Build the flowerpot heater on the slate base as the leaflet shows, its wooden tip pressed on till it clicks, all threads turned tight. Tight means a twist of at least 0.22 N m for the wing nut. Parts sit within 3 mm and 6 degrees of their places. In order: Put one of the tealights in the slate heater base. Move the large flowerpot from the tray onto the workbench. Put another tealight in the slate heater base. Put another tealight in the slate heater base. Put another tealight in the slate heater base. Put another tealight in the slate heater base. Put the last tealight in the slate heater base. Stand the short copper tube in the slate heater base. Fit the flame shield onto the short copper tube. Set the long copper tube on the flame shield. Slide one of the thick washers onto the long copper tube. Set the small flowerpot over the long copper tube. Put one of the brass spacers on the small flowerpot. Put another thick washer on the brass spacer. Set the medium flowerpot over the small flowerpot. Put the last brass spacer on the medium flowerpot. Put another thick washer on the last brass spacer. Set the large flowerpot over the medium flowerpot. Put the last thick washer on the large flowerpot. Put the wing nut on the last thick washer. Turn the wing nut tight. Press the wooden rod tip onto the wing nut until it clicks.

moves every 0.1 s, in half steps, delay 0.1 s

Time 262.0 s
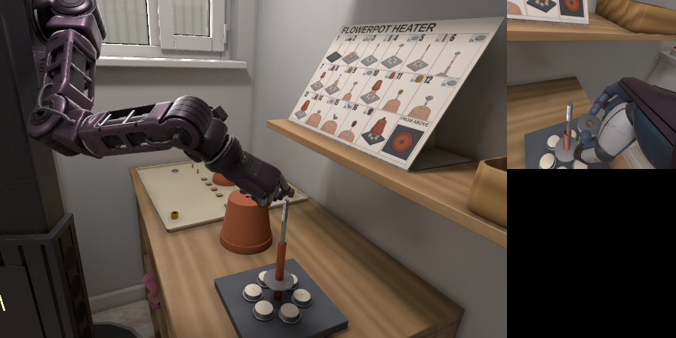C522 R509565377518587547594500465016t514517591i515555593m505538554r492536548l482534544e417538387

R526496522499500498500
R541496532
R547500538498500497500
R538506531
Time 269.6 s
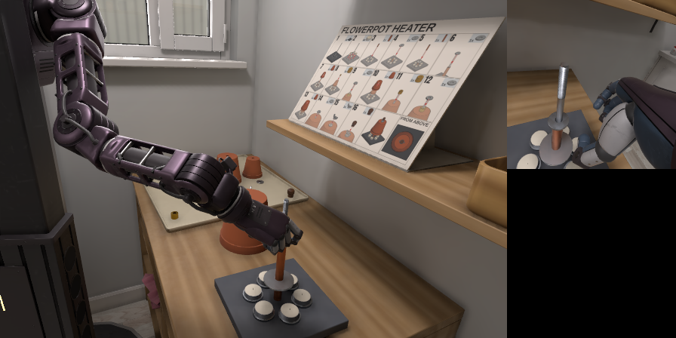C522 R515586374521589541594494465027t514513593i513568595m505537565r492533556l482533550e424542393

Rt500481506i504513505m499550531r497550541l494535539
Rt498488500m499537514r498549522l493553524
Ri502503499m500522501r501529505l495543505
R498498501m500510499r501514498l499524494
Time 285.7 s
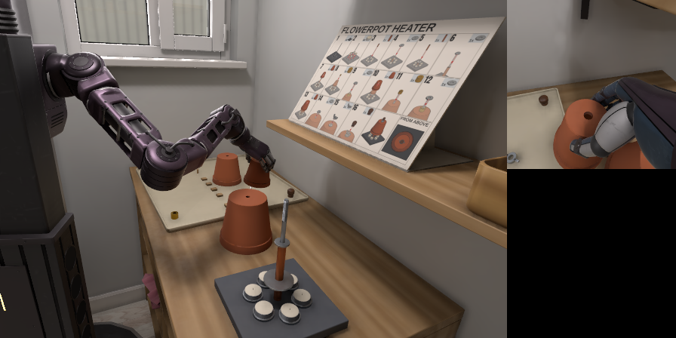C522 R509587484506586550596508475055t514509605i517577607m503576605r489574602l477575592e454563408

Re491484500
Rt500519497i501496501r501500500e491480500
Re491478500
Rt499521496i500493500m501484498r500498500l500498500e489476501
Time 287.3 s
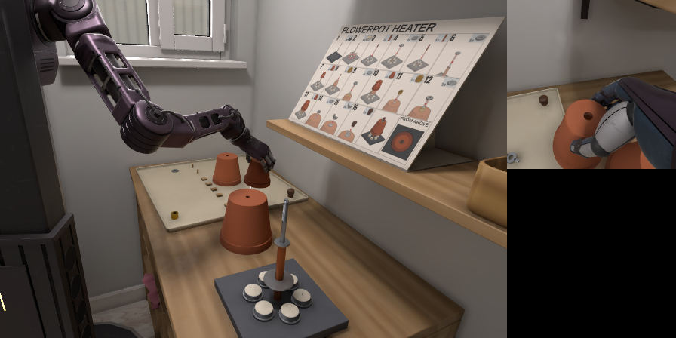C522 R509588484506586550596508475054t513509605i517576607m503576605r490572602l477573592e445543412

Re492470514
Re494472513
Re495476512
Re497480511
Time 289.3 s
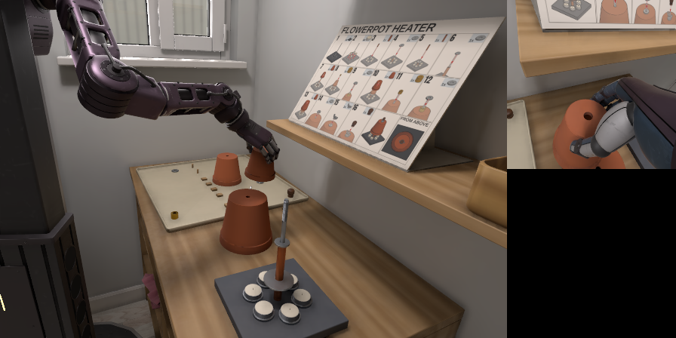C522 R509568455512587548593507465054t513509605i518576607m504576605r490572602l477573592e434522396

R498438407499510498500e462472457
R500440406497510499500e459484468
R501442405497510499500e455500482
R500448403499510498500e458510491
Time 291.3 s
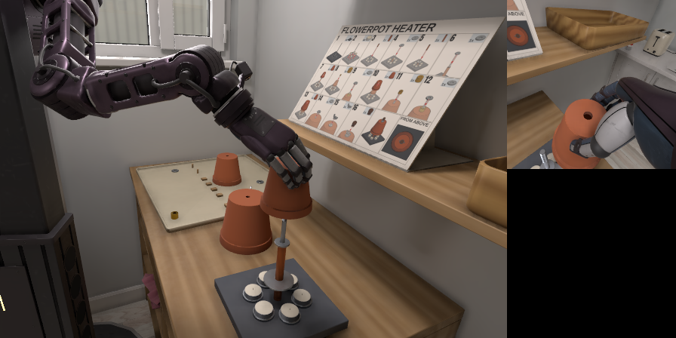C522 R516547368532587538576500436054t514509604i518576607m504576605r489571602l477573592e420521389

hold
R499498523497500499500
R503500546496500500500
R506506568494500501500
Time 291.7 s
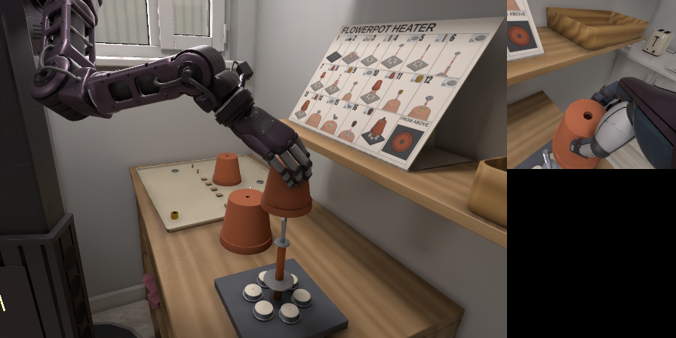C522 R516547371532587537576499435054t514509604i518576607m504576605r489571602l477573592e420522389

R509512577492500502500
R507534561
R502554536
R498566513
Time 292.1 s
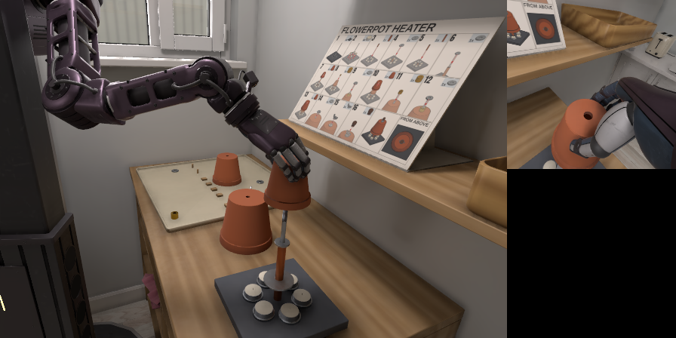C522 R518553383531589533576498435054t514509604i518576607m504576605r489571602l477573592e420527394

R498568504
R497560502
R497544502
R497524502t499522496m500484497
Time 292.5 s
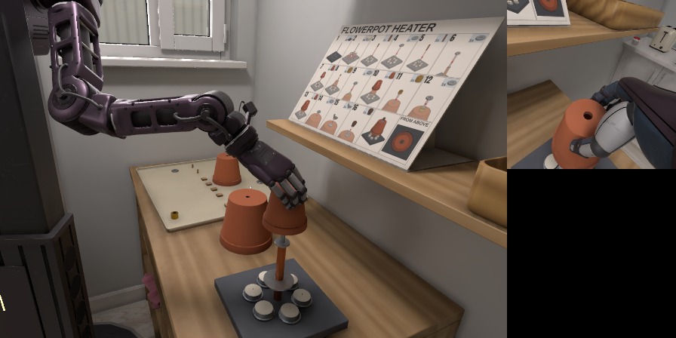C522 R518566384531589534576498435054t514509604i518576607m504576605r489571602l477573592e420532398

hold
hold
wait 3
R497500502
R497502502497500499500
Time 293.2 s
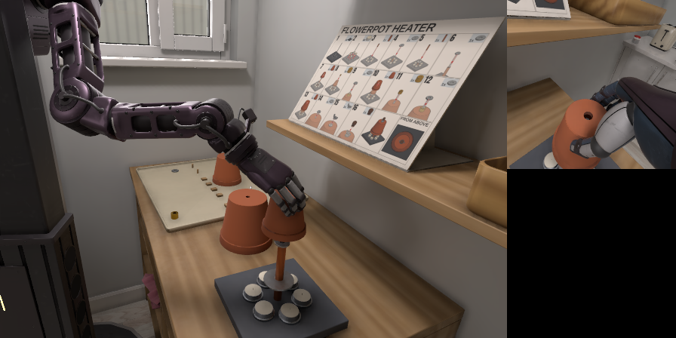C522 R518568384531589534576498435054t513509604i518576607m503576605r489571602l477573592e420532399

R497506502
R497508502
R497508502
R498508501
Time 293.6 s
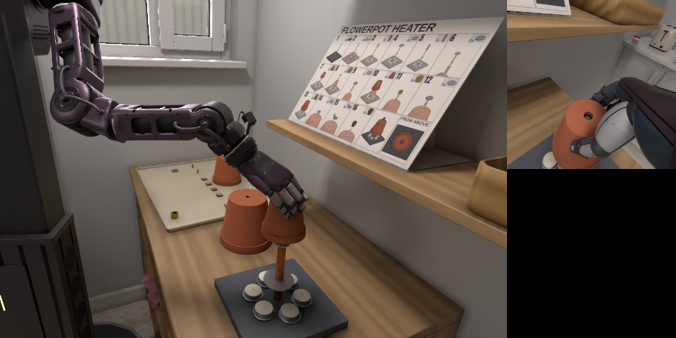C522 R518570384531589533576497435054t513509604i518576607m503576605r489571602l477573592e420533400

R498508501
R497510502
R497510502
R497506502
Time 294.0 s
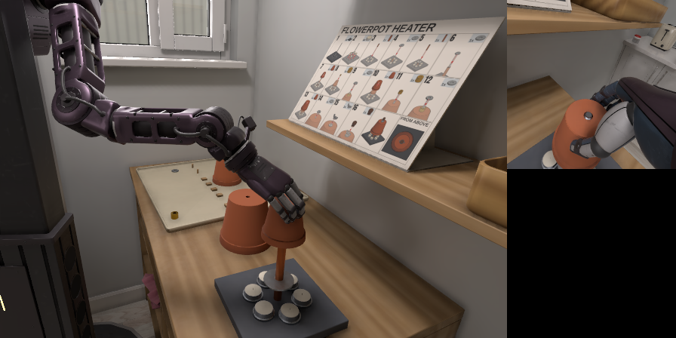C522 R518572384531589533576497435054t513509604i518576607m503576605r489571602l477573592e420533400

R498500501
hold
hold
hold
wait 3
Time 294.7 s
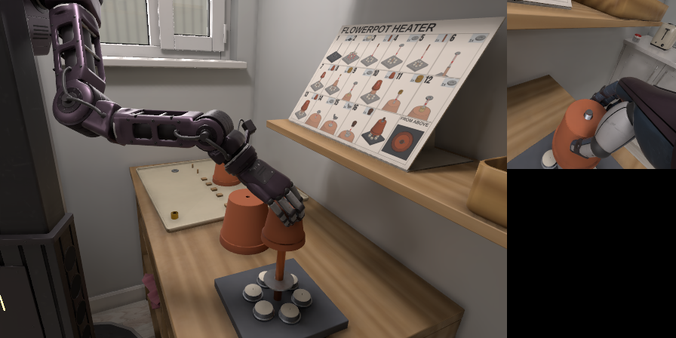C522 R518573384531589533576497435054t513509604i518576607m503576605r489571602l477573592e420533401

R497496502
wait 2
R497514502t499522496i499494500r501498499
R497532502
R498548504
R498556504
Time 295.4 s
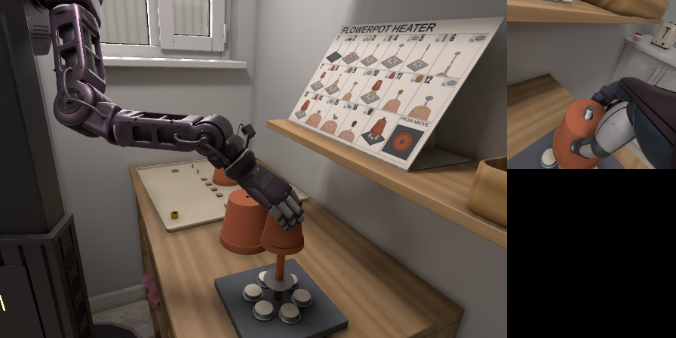C522 R518577384531589533576497435054t513509604i517576606m503576605r490571602l477573592e421534401

R498556504503500501500
R497550502
R497538502500500500500
R497524502
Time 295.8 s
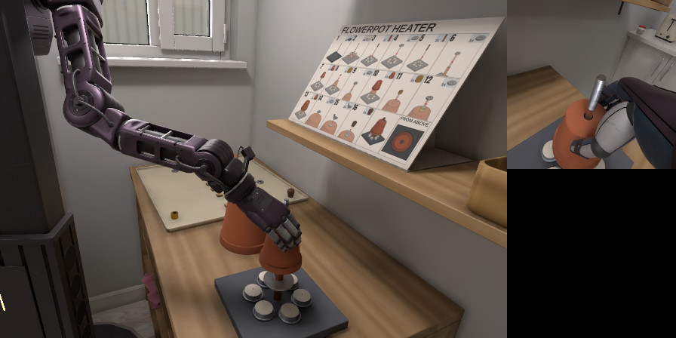C522 R518589384531589534576499435054t513509604i517576606m503576605r490571602l477573592e424535404

R497516502
R498512501
R498506501
hold
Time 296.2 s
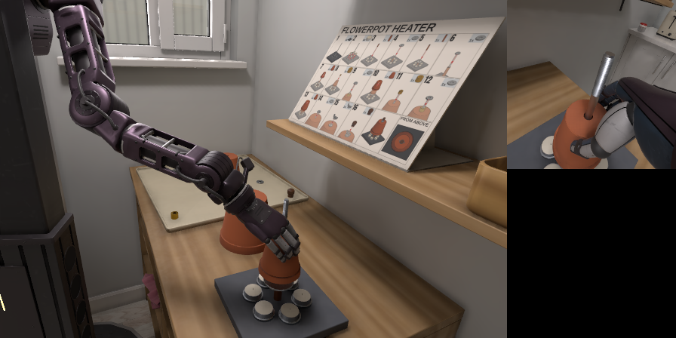C522 R518594384531589534576498435054t513509604i517576606m503576605r490571602l477573592e426534405

hold
hold
Rt499511499i499497500m501492499r500499500
R498496504t500501500i500500501m500499500r500499500
Rt500498500i500502500m500502500r500502500l500502500
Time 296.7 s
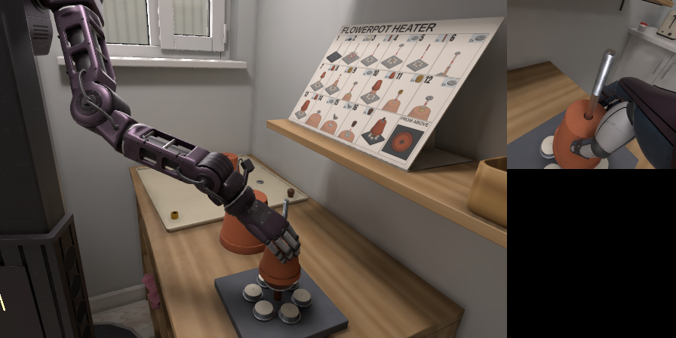C522 R518594384531589534576498435055t513509604i517576606m503576605r490571602l477573592e426534405

Rt500496500i500504500m500504500r500505500
Rt500486500i500509499m500511500r500513500l500510496
R497496502i500509498m500508500r500510500
R497484502t500493499i500504499m500503500r500507500
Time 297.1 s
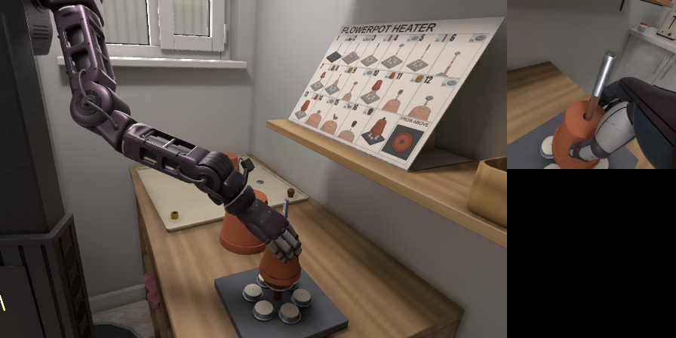C522 R518594384531589534576498435067t512502605i517581606m503581605r490577602l476577591e426534405

R496472500i500498500e493502499
R492460498m500498500e486502496
R486454492l500499500
R472458479i501500500
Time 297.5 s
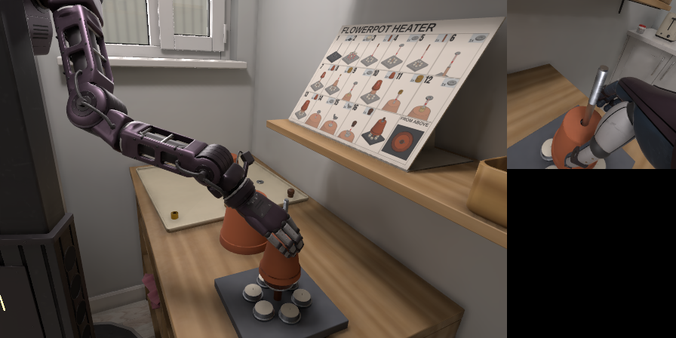C522 R517589384531589534576498435076t513495604i517583605m503584605r490584602l476584588e423535405

R462470469l501499501
R464480470i500501500
R474486478
R484492488l500501500
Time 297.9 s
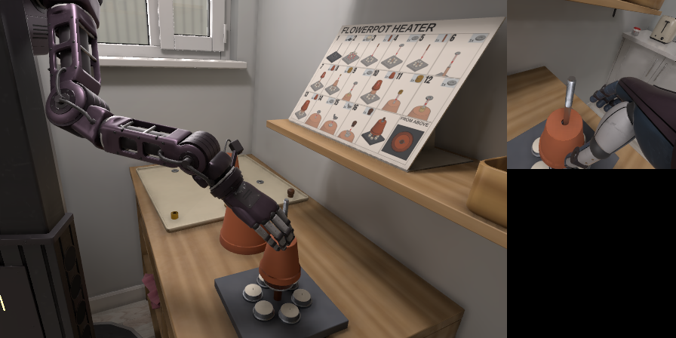C522 R511582378531589534576498435076t513495604i518583605m503584605r490584602l477583588e417534400

hold
hold
hold
Rm500499500
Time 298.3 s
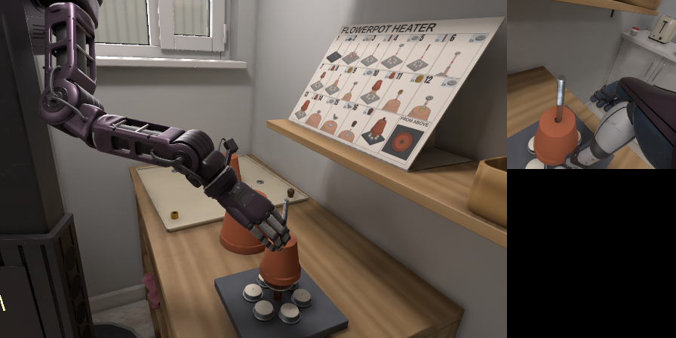C522 R510581377531589534576498435076t513495604i517584605m503584605r490584602l477583589e415533399

Rt500499500i499501499m500488499r500493500l499500500
Rt500497500i497503499m500465486r500475495l501484504
Rt500495500i496505499m501457467r501453474l505459495
Rm502470462r502460460l506453472
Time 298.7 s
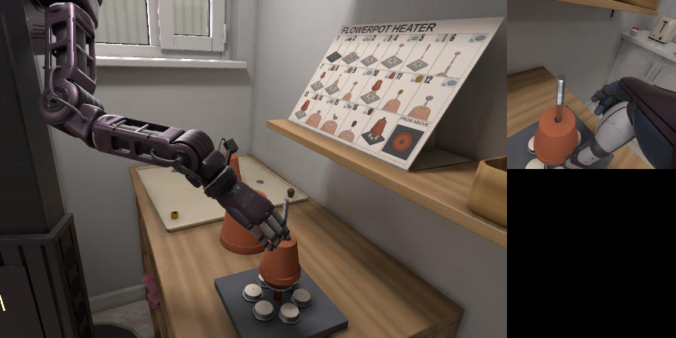C522 R510581376531589534576498435067t512492604i515586605m503557597r490565599l478571593e415533399

Rm501488473r502479464l503471457
Rr501496482
Rt500499500m500500496l500501488
Rr500500498
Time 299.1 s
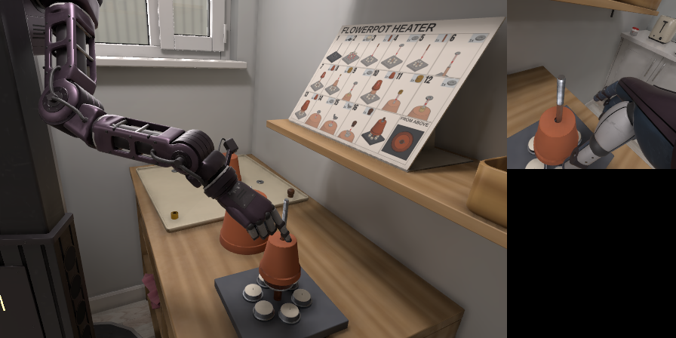C522 R510581377531589534576498435060t513490603i513589604m505536564r492534559l482532552e415533399

Rt500504501i499496501r500500496l500500498
R494500501498494501500t500510499i499488497l500501498
R488500500499488503500t500511495i499485490
R481502495498480505500t500513489i500487487
R473506492497472506500t500511488i501490490
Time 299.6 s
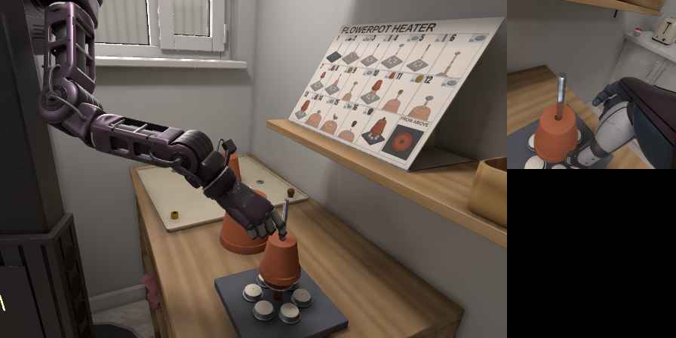C522 R509582376529589535579499438044t513499603i512575601m505537562r492534556l482533550e415532398

R470506492495468507500t501510492i501497496
R468506493496464509500t500504496i500497499
R469506494496464509500t500503499i500498500
R471506498496464509500t500502499i500499500
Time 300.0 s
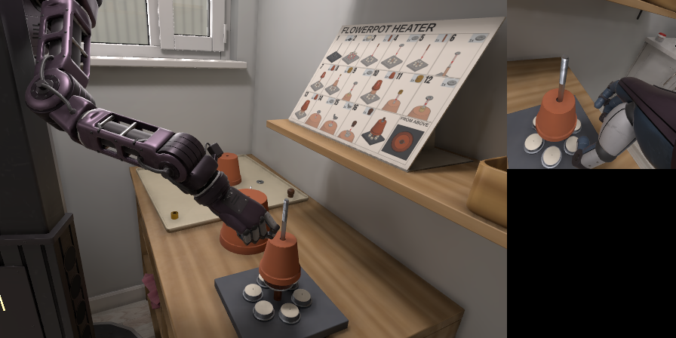C522 R503583375516592537590502457028t513511591i513567591m505537562r492534556l482533550e414528392

R472508504496464509500t500506499i500495499m500500499r500500499l500500499
R473510509498462508500t500501500i500498500m501500500r500501500l500500501
R470518524499462507500i500501500l500500501
R467528544499464507500i500502500
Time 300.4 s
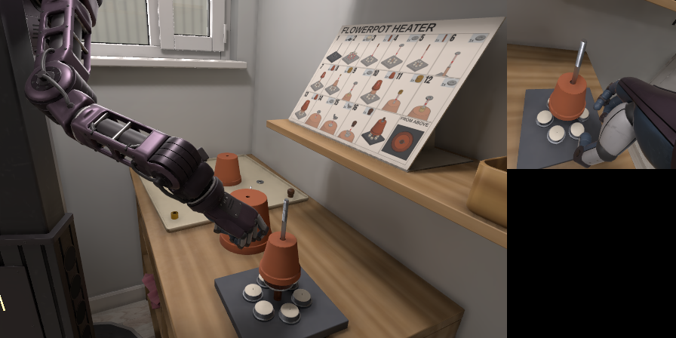C522 R497586375500593537598507483022t513515590i514563591m505537562r492534555l482533550e417525390

R467534563501464506500
R469538571502464508500r500499500
R471538574504464507500
R473538575504464507500
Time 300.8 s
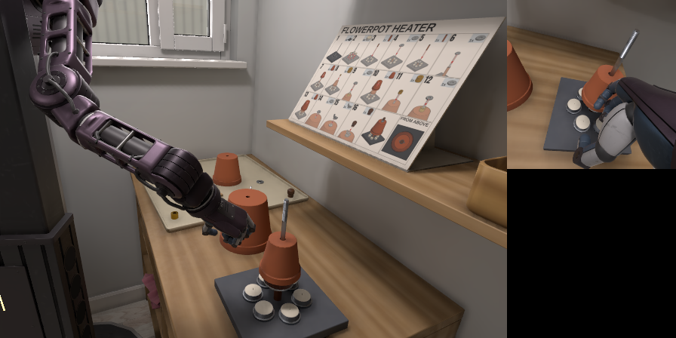C522 R490593386486592536599512509025t513514591i513565591m506537562r492534556l482533551e417527393

R471538574501462506500
R471536574501464506500
R469534575504464507500
R468532573504464507500
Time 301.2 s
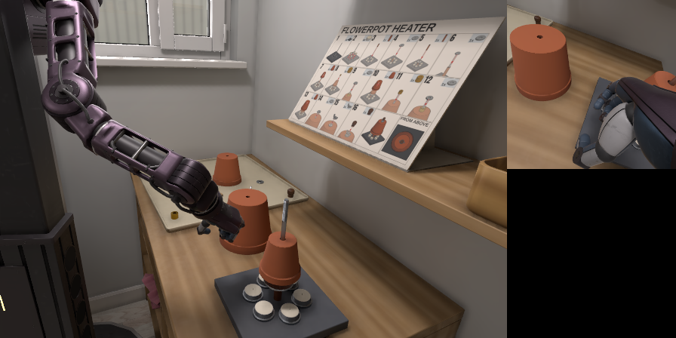C522 R484601401472591532592516535025t513514591i513565591m506537562r492533556l482533551e418531397

R465530575503462505500
R462530579505462504500
R459526578505464502500
R456524580507464501500
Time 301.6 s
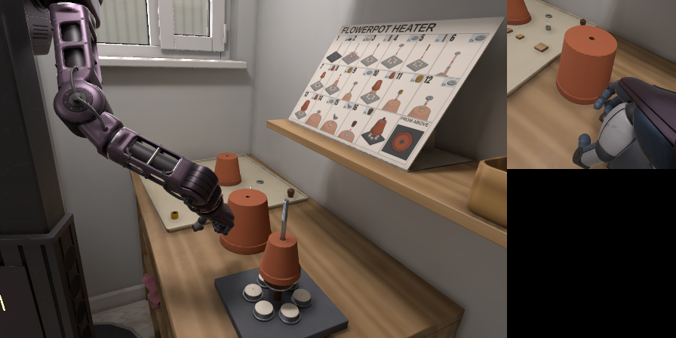C522 R477608416461588525579518559025t513514591i513565591m506537562r492533556l482533551e420534402

R452522582509464500500
R451520583511466499500e492516518
R448516582511466499500e496508509
R448514582511464499500e497506511
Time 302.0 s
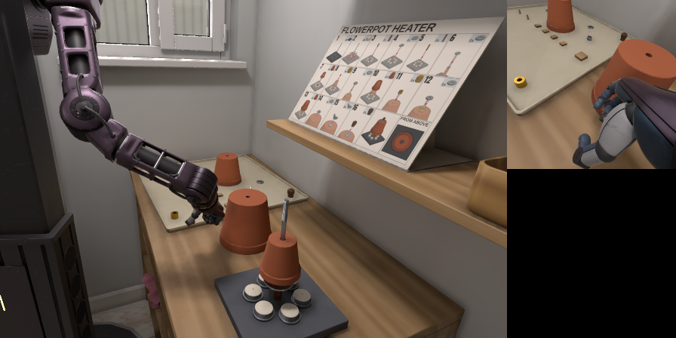C522 R467613433455587520561514578025t513514591i513565591m506537562r492533556l482533551e418538407

R446514583511464499500e501510518
R448514582510464497500e505508518
R450512581510466497500e508510523
R450512579511468499500
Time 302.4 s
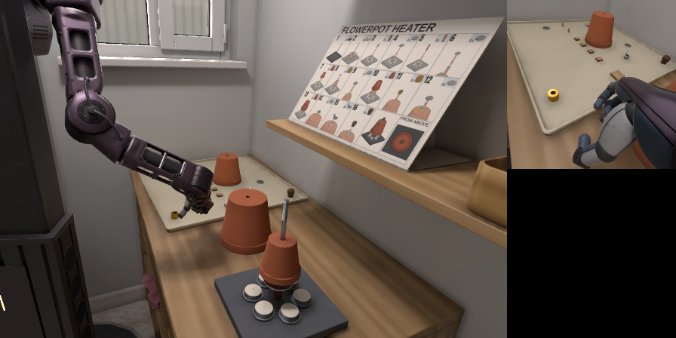C522 R456616450452587514538507592025t513513591i513565591m506537562r492533556l482533551e418540409

R459510565509474500500
R469508547506480499500e515504514
R483504526503488498500e515498503
hold
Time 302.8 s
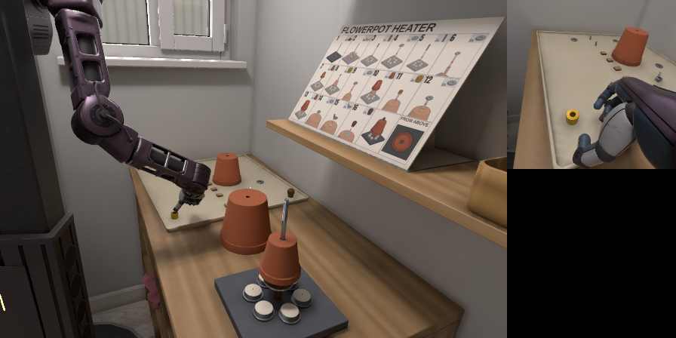C522 R448618463451587509520501598025t513513591i513565591m506537562r492533556l482533551e419542414

R497498502
hold
hold
hold
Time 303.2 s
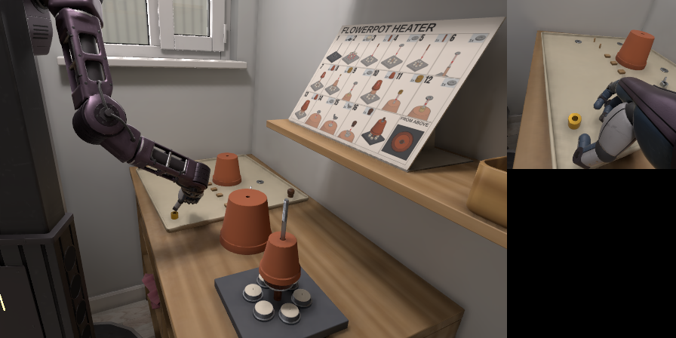C522 R447618464451587509518500598025t513513591i513565591m506537562r492533556l482533551e420542414

hold
R498502501
hold
hold
R491510512
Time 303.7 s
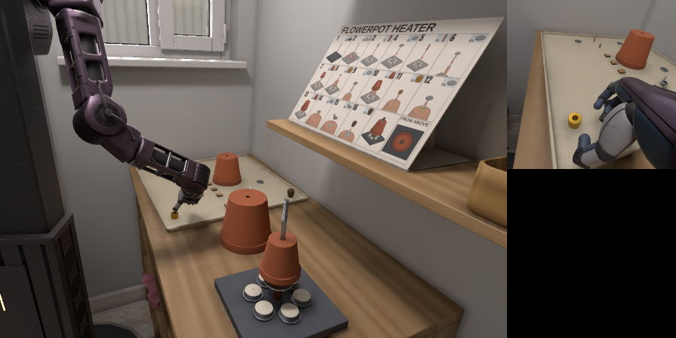C522 R447619464451587509518500598025t513513591i513565591m506537562r492533556l482533551e420542414

R482522524
R473532534
R471538537498500501500
R477540529
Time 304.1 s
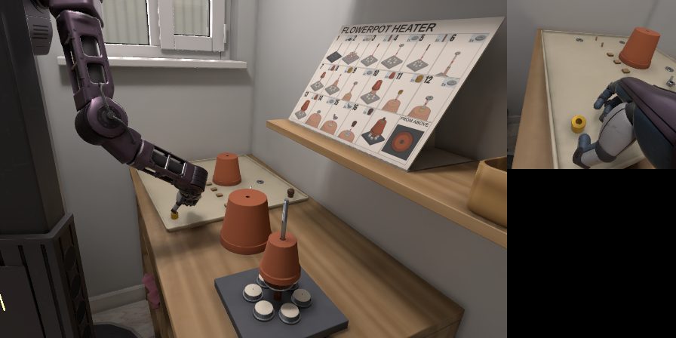C522 R444623468451587509518500598025t513513591i513565591m506537562r492533556l482533551e419544418

R487536517
R495534507
R498530501
R498518501
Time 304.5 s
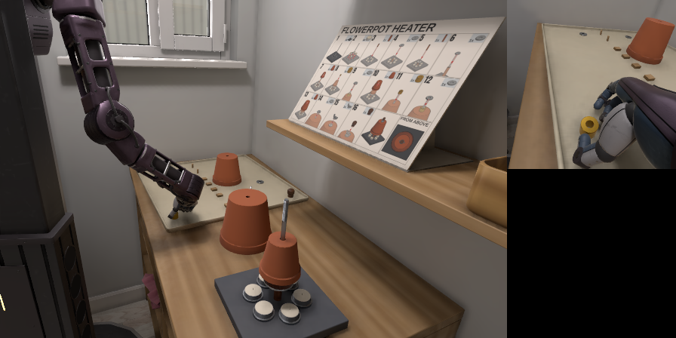C522 R441631472450586509518500598025t513513591i513565591m506537562r492533556l482533551e420546426

hold
hold
hold
R500502500t500505500i500495501
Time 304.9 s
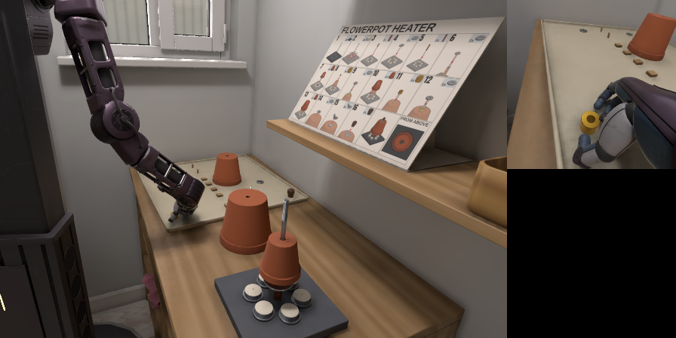C522 R441633472450586509518500598025t513513591i513565591m506537562r492533556l482533551e421547429

R500504500502500499500
Rt501504500i501495500
Ri501494500
Ri501495500
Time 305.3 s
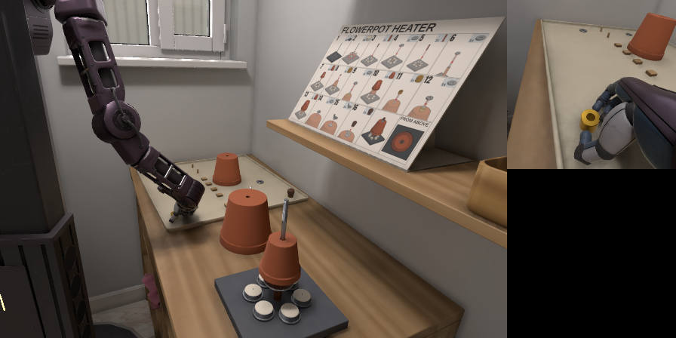C522 R441634472451587509518499598018t513518591i514560592m506537562r492533556l482533551e422547429

Rt500502500i500495500
Rt500503500i500495500
Rt500504500i500495500
Rt500504500
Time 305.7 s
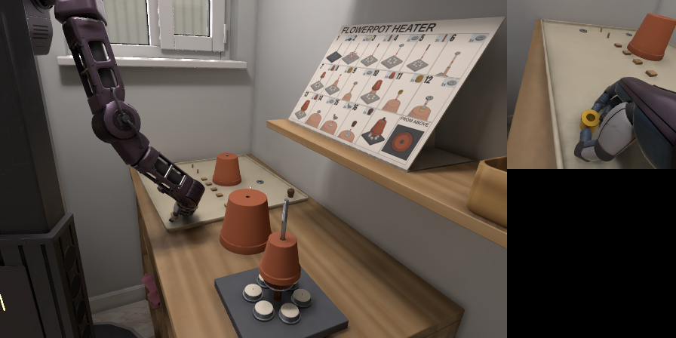C522 R441634472451587509518499598013t514520591i515554592m506537562r492533556l482533551e422547429

Rt500501499i500498499l500500499
Rt500504498i501496497m499500498r500501498l500500498
Rt501506497i502493496m500500497r500500497l501500498
Rl501500498
Rt500507497i501491496m500500497r500500498l501500498
Rr500500498
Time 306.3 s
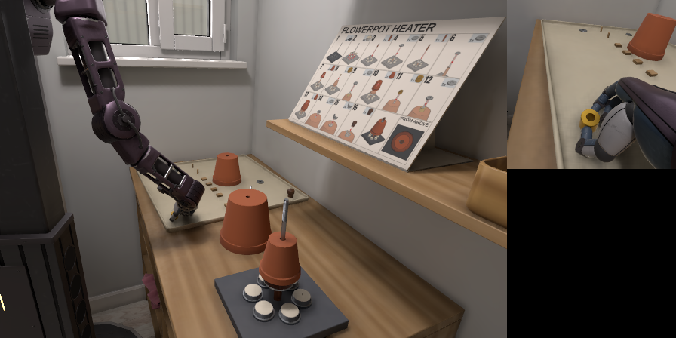C522 R441634472451587509518500598010t515522591i516553592m506537560r492534553l482533548e422547429

Rm500500497r500500498l500500498
hold
Rt500506497m500500497r500500498l500500498
hold
R498488501m500500498r500500498l500501498
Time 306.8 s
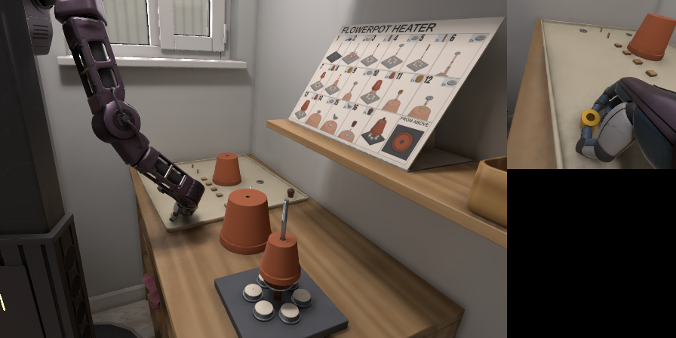C522 R441634472451587509518499598010t514523591i515553592m506537556r492533550l482533546e422547429

R498470501
R506452494500506500500m500501498r500501499
R518440483500514500500
R536436470500522500500
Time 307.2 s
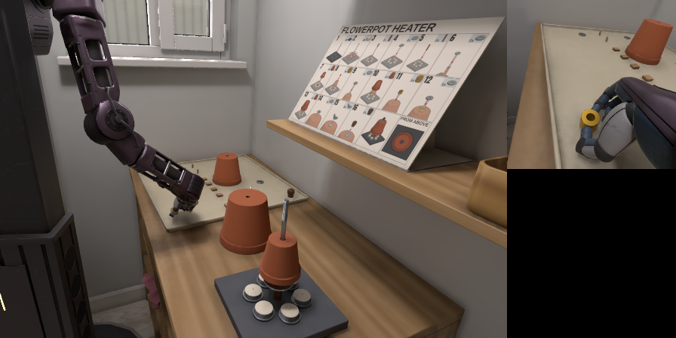C522 R442628472451587510519500598010t514523591i515553592m505537553r492534549l482534544e419546423

R551432460500530500500r499501499l500501499
R561430454500538500500
R564430450501538502500
R564430450501538502500
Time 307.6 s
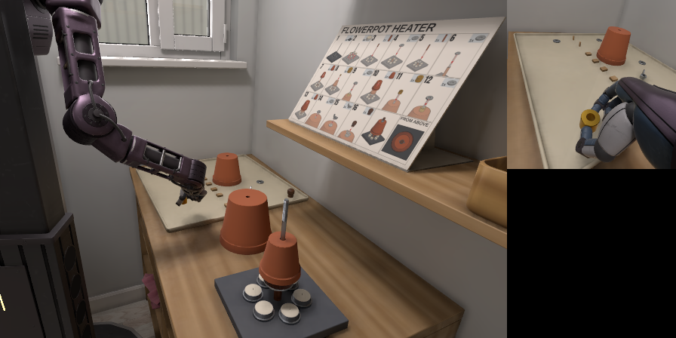C522 R452614464454587519539501592010t514523591i515553592m505538552r491535548l482535543e415541410

R562428451500538500500r500501499
R561428454500538500500
R563430453500538500500
R562430451500538500500
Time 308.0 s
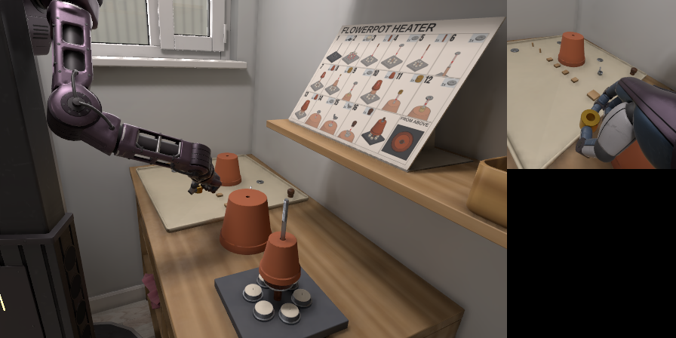C522 R466599454461587531563501578010t514523591i515553592m505538552r491536547l482535543e414535400

R562430451500538500500
R561432449500538500500
R559436446500538500500
R557442442501538497500
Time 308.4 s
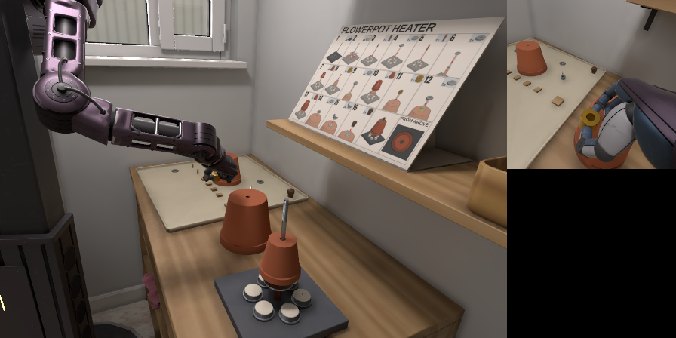C522 R480585443470587540582501558010t514523591i515553592m505538552r491536547l482535543e414529393

R552450441501538497500
R548456438499538498500
R544460436500538500500
R543464434500538500500
